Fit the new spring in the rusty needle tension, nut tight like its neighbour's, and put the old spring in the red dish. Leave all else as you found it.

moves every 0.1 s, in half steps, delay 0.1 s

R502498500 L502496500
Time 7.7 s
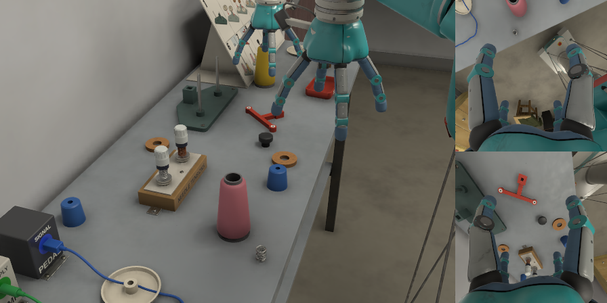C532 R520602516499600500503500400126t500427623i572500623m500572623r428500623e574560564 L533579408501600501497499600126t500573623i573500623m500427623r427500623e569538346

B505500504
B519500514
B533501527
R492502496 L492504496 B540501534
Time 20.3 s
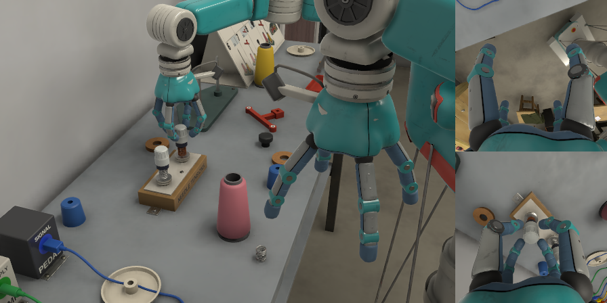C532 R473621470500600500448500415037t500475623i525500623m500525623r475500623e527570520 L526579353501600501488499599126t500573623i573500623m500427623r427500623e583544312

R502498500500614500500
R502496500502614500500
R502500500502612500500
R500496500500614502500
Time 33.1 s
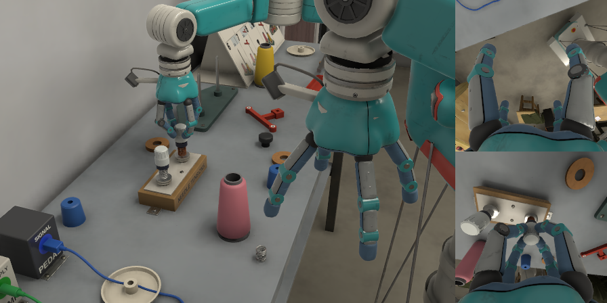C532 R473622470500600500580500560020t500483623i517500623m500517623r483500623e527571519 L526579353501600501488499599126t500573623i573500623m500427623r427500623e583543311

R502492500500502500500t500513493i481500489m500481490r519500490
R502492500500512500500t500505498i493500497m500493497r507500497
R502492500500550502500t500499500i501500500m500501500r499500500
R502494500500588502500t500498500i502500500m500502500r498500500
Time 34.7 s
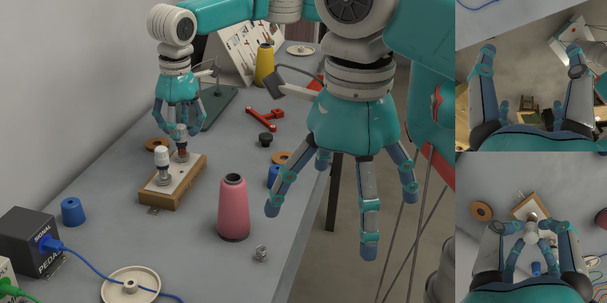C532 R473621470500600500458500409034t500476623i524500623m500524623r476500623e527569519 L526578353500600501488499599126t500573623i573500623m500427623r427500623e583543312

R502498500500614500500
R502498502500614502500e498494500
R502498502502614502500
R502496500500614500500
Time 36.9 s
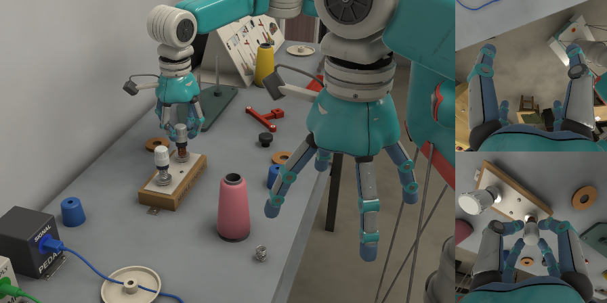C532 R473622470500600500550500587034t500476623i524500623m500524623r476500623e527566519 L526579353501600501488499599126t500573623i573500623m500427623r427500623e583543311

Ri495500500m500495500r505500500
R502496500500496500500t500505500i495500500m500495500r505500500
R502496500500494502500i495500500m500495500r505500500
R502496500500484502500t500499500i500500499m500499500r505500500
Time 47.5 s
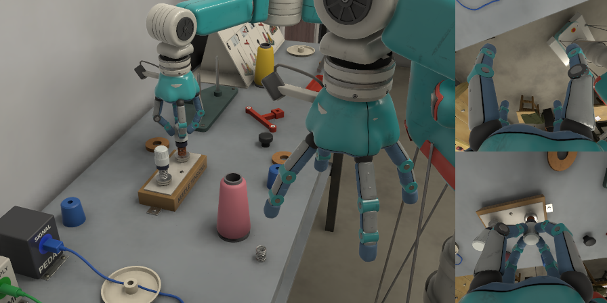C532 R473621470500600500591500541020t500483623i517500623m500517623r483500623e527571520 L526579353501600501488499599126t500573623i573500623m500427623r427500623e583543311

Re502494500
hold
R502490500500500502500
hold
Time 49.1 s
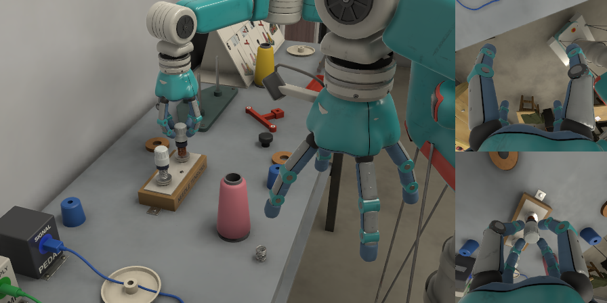C532 R473621470500600500565500424034t500477623i524500623m500524624r476500623e527570520 L526579353501600501488499599126t500573623i573500623m500427623r427500623e583543311

R502496500502614500500
R502498502502614500500
R502498500502614500500
R502498500500614502500e498496500
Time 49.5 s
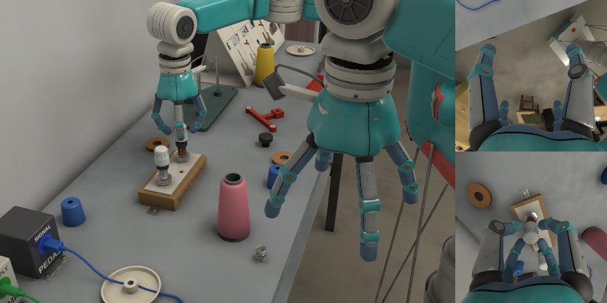C532 R473621470500600500487500401035t500476623i524500623m500525624r476500623e527570519 L526579353501600501488499599126t500573623i573500623m500427623r427500623e583543311

R502498500500614502500
R502496502500614500500
R502496500500614500500
R502498500500614500500e500496500
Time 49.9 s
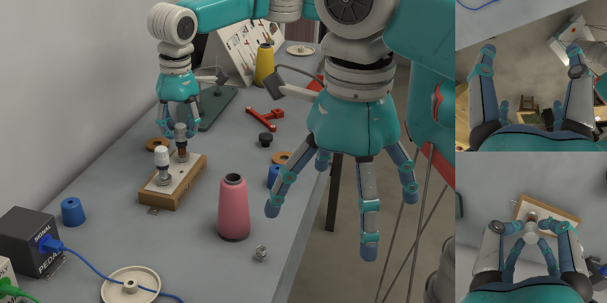C532 R473621471500600500418500443035t500476623i524500623m500525624r476500623e527569520 L526578353501600501488499599126t500573623i573500623m500427623r427500623e583543311

R502498500500614500500
R502496500500614500500
R502496500502614500500e500494496
R502498500502614500500
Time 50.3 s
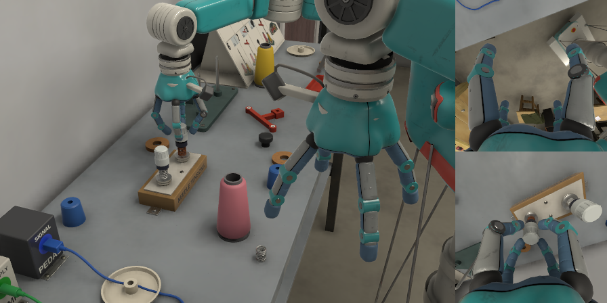C532 R473621470500600500403500523035t500476623i524500623m500525624r476500623e527568519 L526578353501600501488499599126t500573623i573500623m500427623r427500623e583543311

R502496500500614502500
R502498502500614502500
R502496502500614500500e498492498
R502498500500614500500
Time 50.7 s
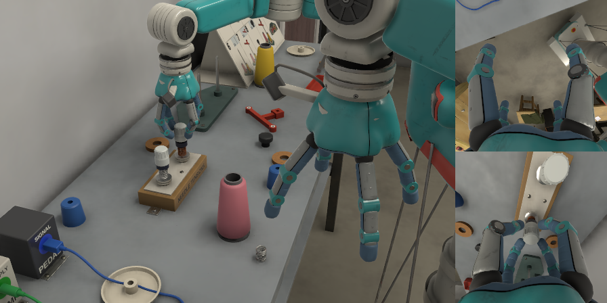C532 R473621471500600500452500588035t500476623i524500623m500525624r476500623e527568520 L526579353501600501488499599126t500573623i573500623m500427623r427500623e583543311

R502496500502614500500
R502498500502614500500
R502498500500606500500e500494498 Le500500500
R502498500500568502500
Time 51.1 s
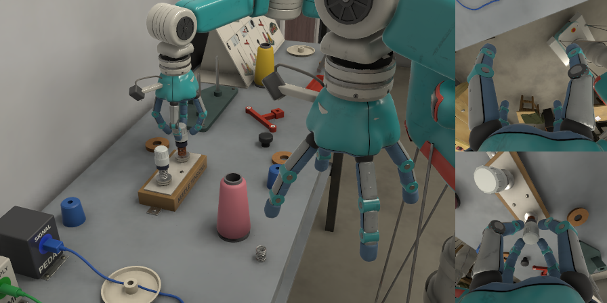C532 R473621470500600500533500595035t500476623i524500623m500525624r476500623e527567519 L526578353501600501488499599126t500573623i573500623m500427623r427500623e583543311

hold
R502496500500504500500
hold
hold
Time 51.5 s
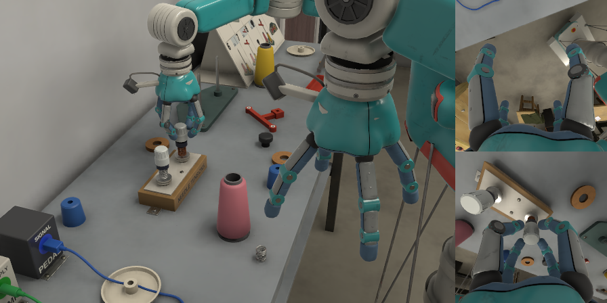C532 R473621470500600500551500586035t500476623i524500623m500525624r476500623e527566519 L526578353501600501488499599126t500573623i573500623m500427623r427500623e583543311

R502498500500498500500t500504500i495500500m500495500r504500500
Rt500505500m500494500r505500500
R502496502500496500500t500505500i494500500m500494500r505500500
Rt500505500i494500500m500493499r505500500
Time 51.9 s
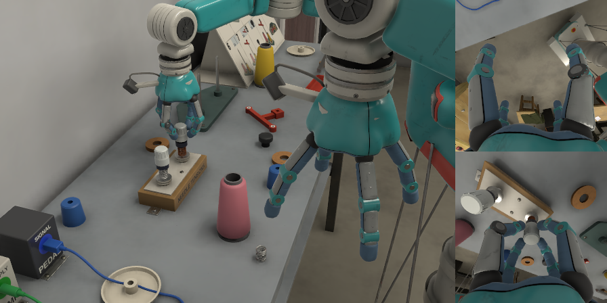C532 R473621470500600500550500587027t500480623i520500623m500521624r479500623e527566519 L526579353501600501488499599126t500573623i573500623m500427623r427500623e583543311

R502496500500494500500t500505500i494500500m500493500r505500500
R502498500500484500500t500500499i499500499m500498499r505500500
R502498500500448500500t500505497i492500496m500493496r506500497
R502498500500410500500t500512494i482500491m500483491r515500492
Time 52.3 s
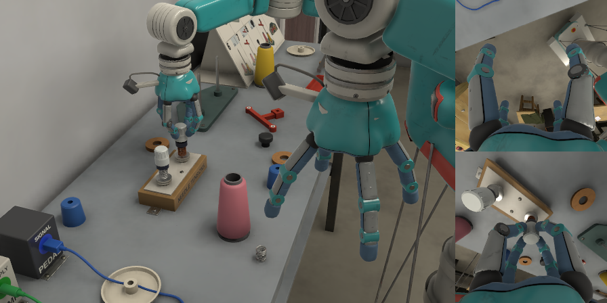C532 R473621471500600500541500591024t500481624i519500624m500518624r482500624e527567519 L527578353500600501488499599126t500573623i573500623m500427623r427500623e583543311

R500496500498392500500t500515493i479500489m500480489r518500489
R502496500498388500500e500502502
R502496500500386500500t500513494
R502496500500386500500r517500491
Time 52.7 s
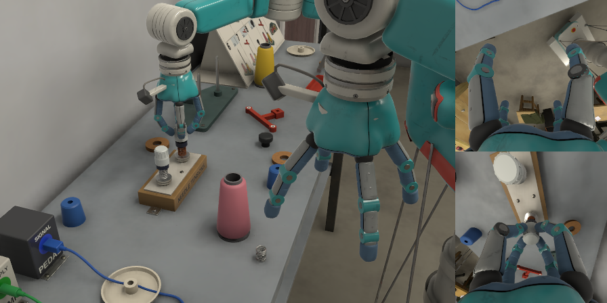C532 R473621471500600500464500593021t500483623i517500623m500517623r483500623e527568519 L526579353501600501488499599126t500573623i573500623m500427623r427500623e583544312

R502494500498388500500t500514493i478500488m500479488r520500489
R502496500498386500500i479500489m500480489r518500490e500496500
R502496500500386500500t500515492i477500487m500478487r521500488
R502496500500386500500t500517491i475500485m500475486r523500487
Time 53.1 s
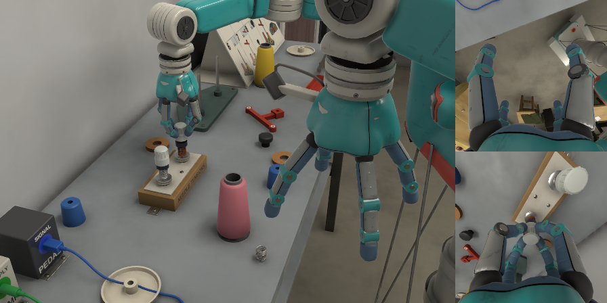C532 R473621470500600500407500536021t500483623i517500623m500517623r483500623e527568520 L526578353500600501488499599126t500573623i573500623m500427623r427500623e583543312

R502498500500388500500t500518490i474500484m500474484r524500485
R502498500500388500500
R502496500500386500500
R502496500498386498500e500496498
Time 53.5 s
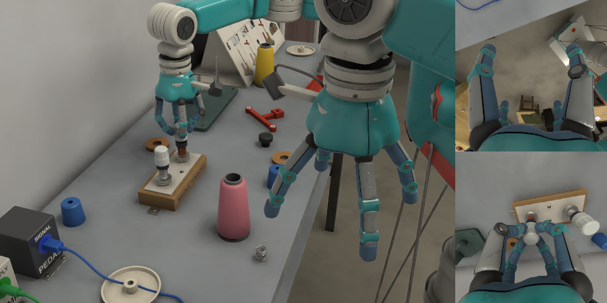C532 R473621470500600500410500456020t500483623i517500623m500516623r483500622e527570520 L526579353501600501488499599126t500573623i573500623m500427623r427500623e583543311

R502496500498386498500
R502494500500388500500
R502496500500386502500
R502496500500386500500
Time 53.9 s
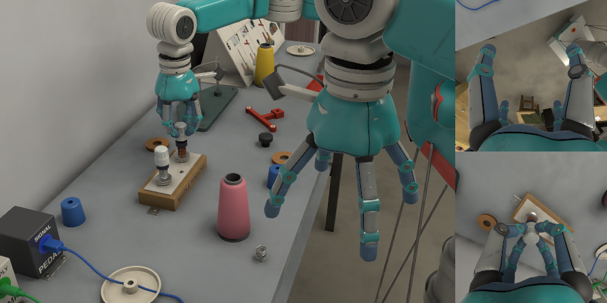C532 R473621470500600500472500404020t500483623i517500623m500516623r483500622e527570520 L526578353501600501488499599126t500573623i573500623m500427623r427500623e583543311

R502496502500386500500
R502498500498388500500e500500502
R502496500498388500500
R502496500500386500500
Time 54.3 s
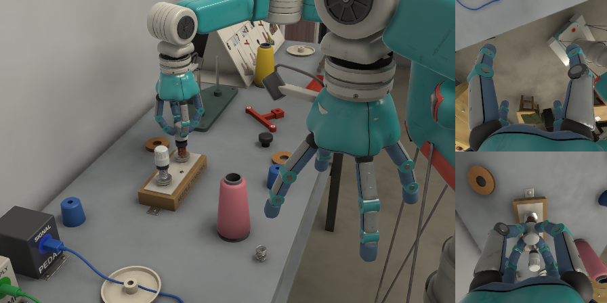C532 R473621470500600500552500415020t500483623i517500623m500516623r483500622e527570520 L526579353501600501488499599126t500573623i573500623m500427623r427500623e583543311

R502496500500386500500
R500496500500388500500e500500498
R500496500500386500500
R502496500498386500500
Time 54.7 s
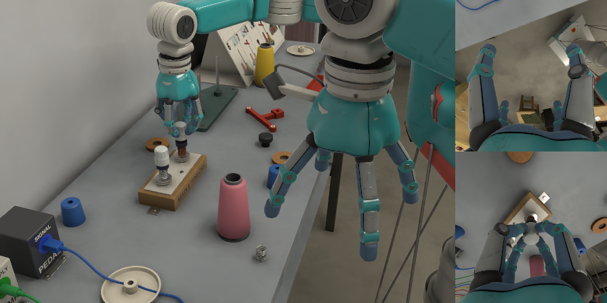C532 R473620470500600500598500481020t500483623i517500623m500516623r483500622e527570519 L526578353501600501488499599126t500573623i573500623m500427623r427500623e583543312

R502498500498386500500e500500502
R502496502500394500500
R502494500500434500500
R502496500500474500500
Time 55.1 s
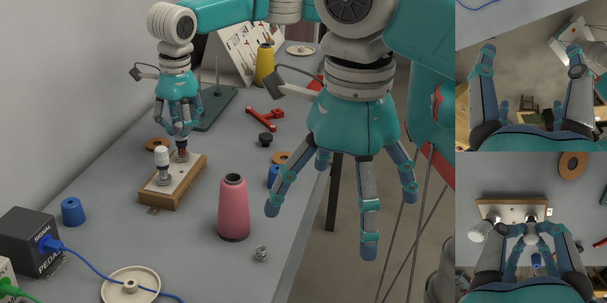C532 R473620470500600500583500555020t500483623i517500623m500516623r483500622e527571519 L526578353500600501488499599126t500573623i573500623m500427623r427500623e583543311

Rt500515492i477500487m501478488r520500489
Rt500513494i481500490m501482491r517500492
R502494500m501482491
R504476500m501481490r517500491
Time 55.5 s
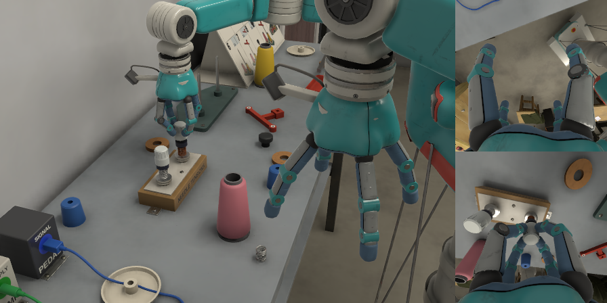C532 R473620470500600500580500560021t500483623i517500623m500517623r483500623e527571519 L526579353501600501488499599126t500573623i573500623m500427623r427500623e583543311

R508458500m501481490
R522456502
R542466502
R566484503
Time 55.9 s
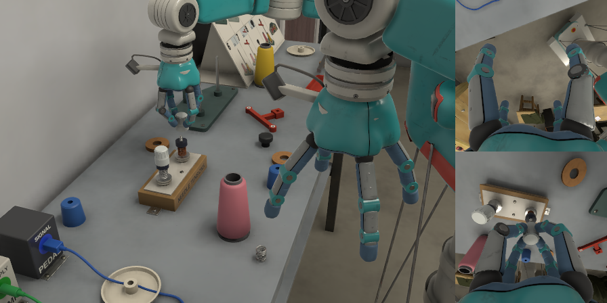C532 R476613471500600500580500560021t500483623i517500623m500517623r483500623e528567523 L526579353501600501488499599126t500573623i573500623m500427623r427500623e583543311

R584502503e515496560
R586522505e515504556
R580542505t500515492i478500488m501479488r520500489e513514546
R566568503t500513493i481500489m501481490r518500490
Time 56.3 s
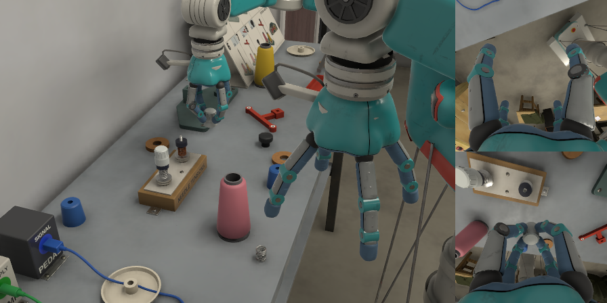C532 R493616471499600500580500559021t500483623i517500623m500517623r483500623e531568535 L527578353500600501488499599126t500573623i573500623m500427623r427500623e583543311

R548582501m501481490
R528582500i481500490r517500491
R514576500
R506560500
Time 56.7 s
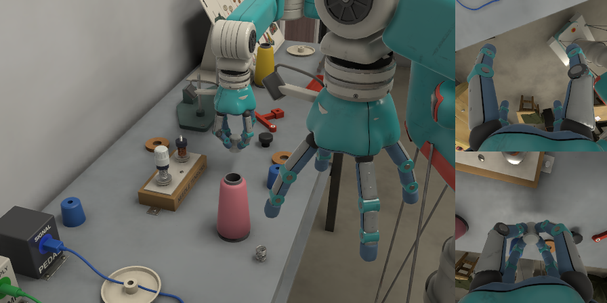C532 R501633471500600500580500559021t500483623i517500623m500517623r483500623e532577538 L526578353501600501488499599126t500573623i573500623m500427623r427500623e583543312

R502544500
R500530500
R502520500
hold
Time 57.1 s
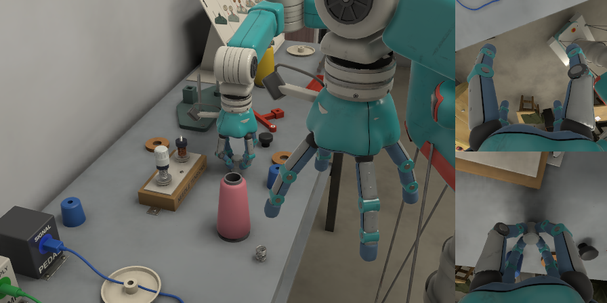C532 R501643471500600500580500559021t500483623i517500623m500517623r483500623e532581537 L526578353500600501488499599126t500573623i573500623m500427623r427500623e583543312

Rt500514493i480500489m501480489r519500490
R502502502t500515492i477500487m501478487r521500488
Rt500517491i475500485m501476486r523500486
Rt500514493i480500489m501480489r519500490
R502500502t500505498i493500497m500493497r507500497
Rt500499500i501500500m500501500r499500500
Rt500498500i502500500m500502500r498500500
Rt500497500i503500500m500503500r497500500
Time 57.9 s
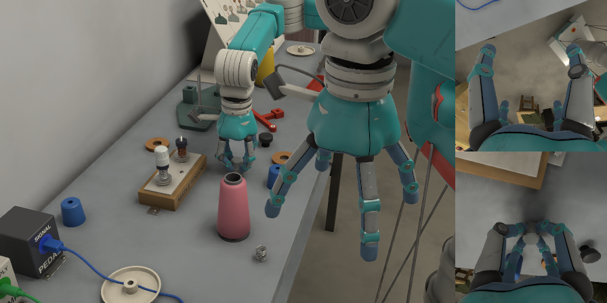C532 R501643471500600500580500559024t500481623i519500623m500519623r481500623e532581537 L527579353501600501488499599126t500573623i573500623m500427623r427500623e583543312

R502498500t500496500i504500500m500504500r496500500
R502492500t500493500i507500500m500507500r493500500
R502472500500502500500t500496500i505500500m500505500r495500500
R500450500500504500500
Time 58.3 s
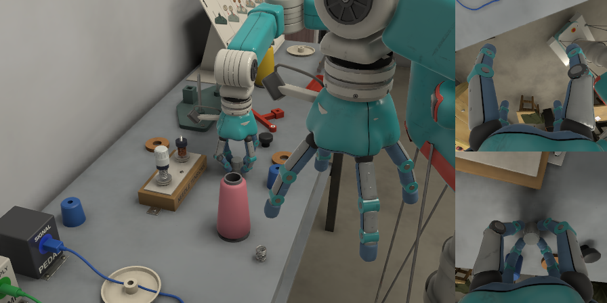C532 R502641471500600500581500559036t500475623i524500623m500524623r476500623e532580537 L526579353501600501488499599126t500573623i573500623m500427623r427500623e583543312

R494426500500506500500
R488412500500506500500e498452494
R474412498e498454490
R458424498500504500500e494464478
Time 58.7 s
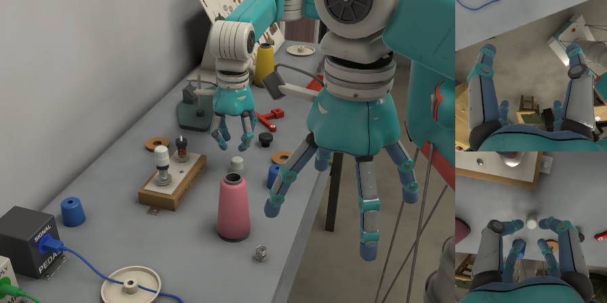C532 R498625471500600500583500556037t500475623i525500623m500525623r475500623e531571537 L527578353500600501488499599126t500573623i573500623m500427623r427500623e583543312

R436442499500504500500e492476468
R420460497500504500500e490484456
R416478497500504502500
R422498497500506502500
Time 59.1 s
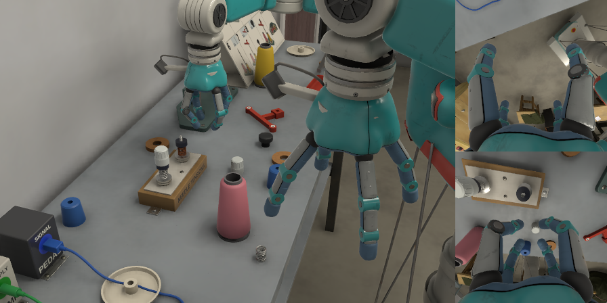C532 R483616471500600500584500553037t500475623i526500623m500525623r475500623e529568527 L527578353500600501488499599126t500573623i573500623m500427623r427500623e583543311

R440516499500506502500
R462530498
R484538500500504500500
R496538500500506500500
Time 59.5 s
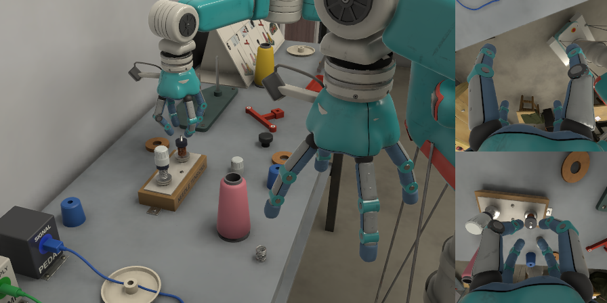C532 R473622470500600500586500551037t500475623i526500623m500525623r475500623e527571520 L526579353500600501488499599126t500573623i573500623m500427623r427500623e583543311

R500532502
R502522502500504502500
R502510500
R502502500
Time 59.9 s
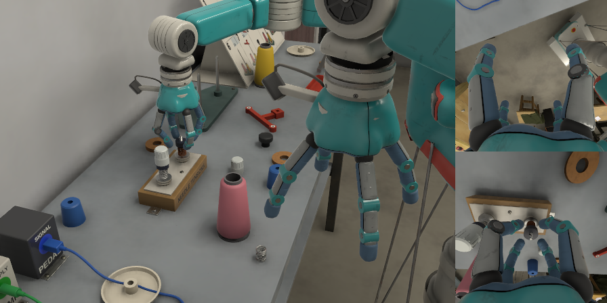C532 R473627471500600500588500548037t500475623i526500623m500525623r475500623e527574520 L526578353500600501488499599126t500573623i573500623m500427623r427500623e583543311

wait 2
Rt500504500i495500500m500496500r504500500
Rt500505500i494500500m500495500
Rt500505500m500495500r504500500
Rt500505500i494500500m500495500r504500500
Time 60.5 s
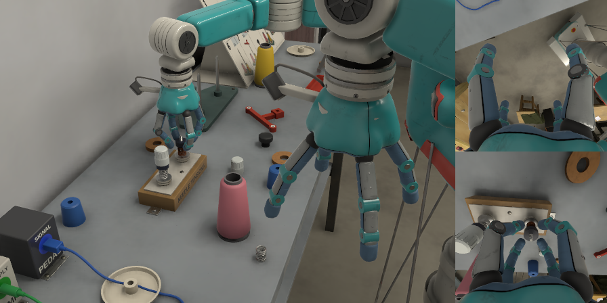C532 R473627470500600500588500548030t500479623i522500624m500522623r478500623e527574520 L526578353501600501488499599126t500573623i573500623m500427623r427500623e583543311

Rm500496500r504500500
Rt500501500i497500499m500498499r501500500
Rt500505498i492500497m500492497r507500498
R502496500t500508496i488500494m500488494r511500495
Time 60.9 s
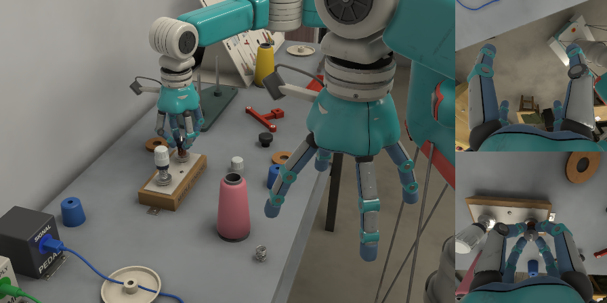C532 R473627471500600500588500548023t500482623i517500623m500518623r481500623e527574520 L526579353501600501488499599126t500573623i573500623m500427623r427500623e583543311

R502492500t500505498i493500497m500493497r506500497
R502478500t500505498i492500497m500493497r506500497
R502462500t500506497i491500495m500491496r508500496
R506450498t500507497i490500495r509500496
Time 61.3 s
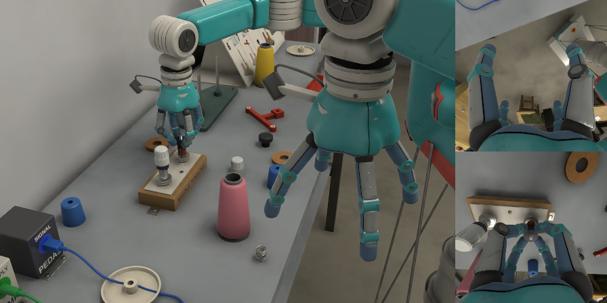C532 R473625471500600500588500548020t500483623i516500623m500516622r483500622e527573520 L526579353501600501488499599126t500573623i573500623m500427623r427500623e583543311

R512446494
R526456482m500490496
R540472470e500480500
R558492457
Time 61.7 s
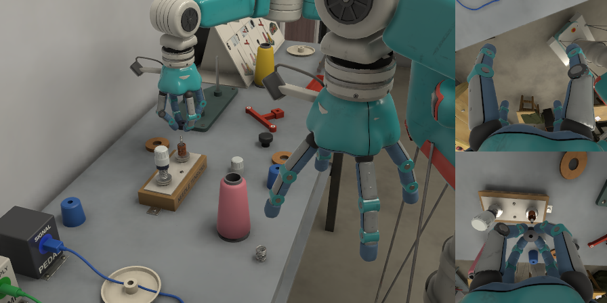C532 R477616468499600500588501548019t500484622i515500622m500516622r483500622e527568521 L526579353501600501488499599126t500573623i573500623m500427623r427500623e583543311

R569510449
R567528451
R558546457500500498500
R544568470
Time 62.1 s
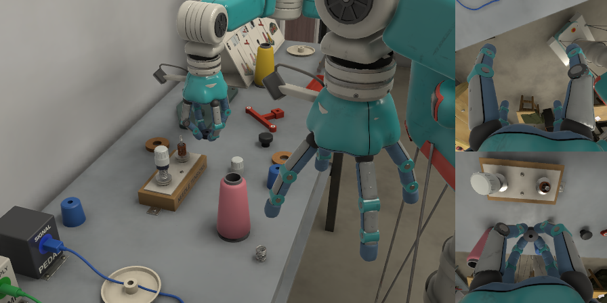C532 R490620458499600500588501548019t500484622i515500622m500516622r483500622e527571520 L527578353500600501488499599126t500573623i573500623m500427623r427500623e583543311

R532582480
R518582490e500540498
R508572496
R504556500
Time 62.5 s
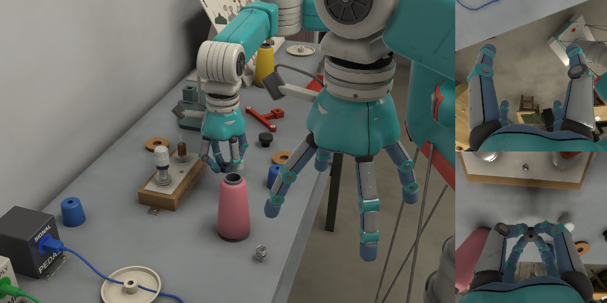C532 R495637454500600500588500548019t500484622i515500622m500516622r483500622e527579519 L526579353501600501488499599126t500573623i573500623m500427623r427500623e583543311

R502540502
R500526500t500506497i491500496m500491496r508500497
R500516500
R502506500
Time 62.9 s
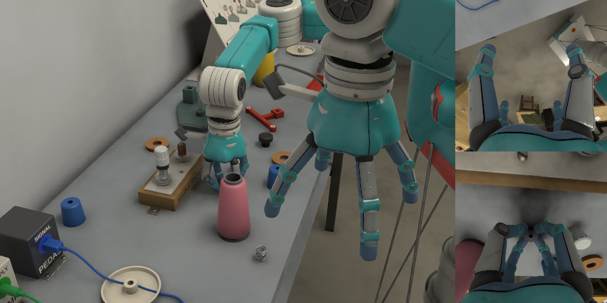C532 R495645454500600500588500548019t500484622i515500622m500516622r483500622e527583519 L526578353500600501488499599126t500573623i573500623m500427623r427500623e583543311

Rm500490495r509500496
R502502502t500508496i488500494m500488494r511500495
Rt500509496i486500493m500486493r513500494
Rt500507497i489500495m500489495r510500495
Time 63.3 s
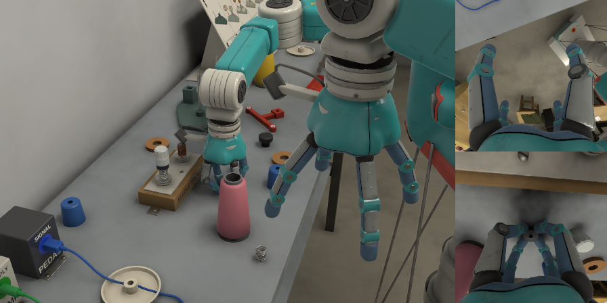C532 R495645454500600500588500548019t500484622i515500622m500516622r483500622e527583519 L527578353500600501488499599126t500573623i573500623m500427623r427500623e583543311

R502500500t500502499i496500499m500496499r503500499
R502498500t500499500i501500500m500501500r499500500
Rt500497500i502500500m500502500r498500500
R502498502t500497500i503500500m500503500r497500500
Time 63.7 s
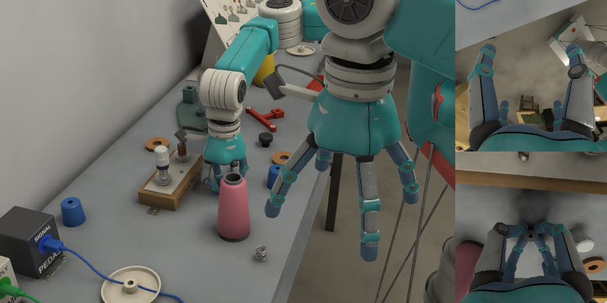C532 R495645454500600500588500548021t500483622i516500623m500517623r482500622e527583519 L527579353501600501488499599126t500573623i573500623m500427623r427500623e583543311

hold
R502494502i502500500m500502500
R502476500i502500500
R500452500t500499500i503500500m500501500
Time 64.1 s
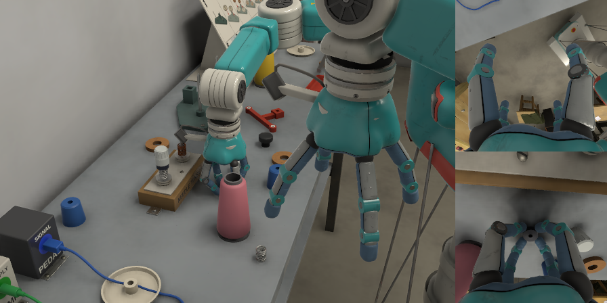C532 R495645454500600500588500548026t500480622i518500622m500519622r480500622e527582519 L526579353501600501488499599126t500573623i573500623m500427623r427500623e583543311

R498428500m500502500
R496412504t500498501i502500501r499500501
R488408510m500502501
R478416518i501500501e502450504
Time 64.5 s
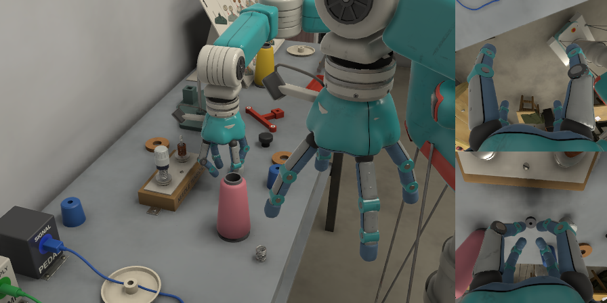C532 R494629454500600500588500548029t500479623i521500623m500521622r479500623e527574520 L526578353501600501488499599126t500573623i573500623m500427623r427500623e583543311

R462432530e502460504
R448448541
R437468549
R433482551
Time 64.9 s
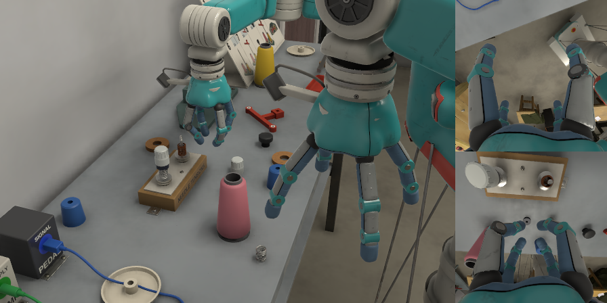C532 R485617461500600500588500548031t500478623i522500623m500522623r478500623e527568521 L526579353501600501488499599126t500573623i573500623m500427623r427500623e583543312

R442500545
R458516534
R476536520
R490548508
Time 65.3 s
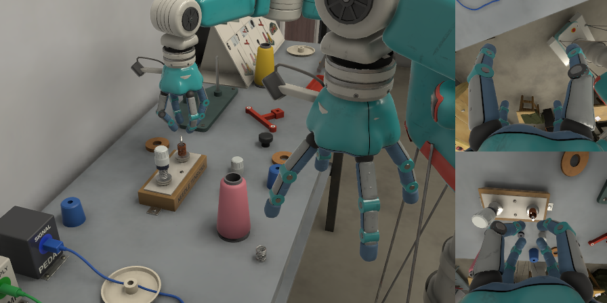C532 R474618470500600500588500548031t500478623i522500623m500522623r478500623e527570520 L526578353500600501488499599126t500573623i573500623m500427623r427500623e583543312

R498548502
R500540500
R502530500
R504520500
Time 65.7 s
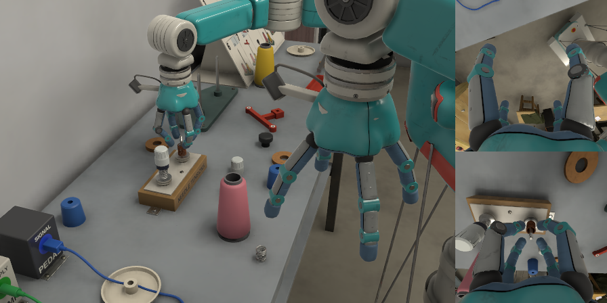C532 R473628471500600500588500548031t500478623i522500623m500522623r478500623e527576520 L526578353501600501488499599126t500573623i573500623m500427623r427500623e583543311

R504510500
hold
hold
hold
